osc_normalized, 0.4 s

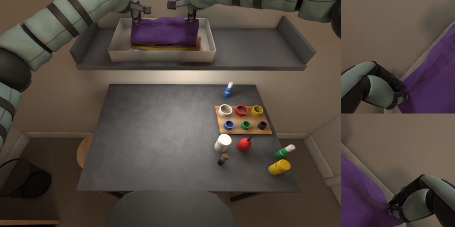R 685 -71 431, 31 -2 -95, 95 -4 31, 0, tips 13 34 104, 18 43 105, 3 41 104. L 684 117 420, 30 -2 -95, -95 5 -30, 0, tips 15 -34 104, 18 -44 105, 6 -46 106. Base. Head 0 52. Camera 101 0 690, 57 0 -82, 0 -100 0

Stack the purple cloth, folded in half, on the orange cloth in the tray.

[0.105, -0.002, -0.082, -0.001, 0.016, -0.007, 1.00, 0.000, 0.000, 0.000, 0.000, 0.000, 0.000, 0.000, 0.000, 0.000, 0.119, 0.005, -0.057, 0.001, 0.015, 0.004, 1.00, 0.000, 0.000, 0.000, 0.000, 0.000, 0.000, 0.000, 0.000, 0.000, 0.000, 0.000, 0.000, 0.000, 0.000]
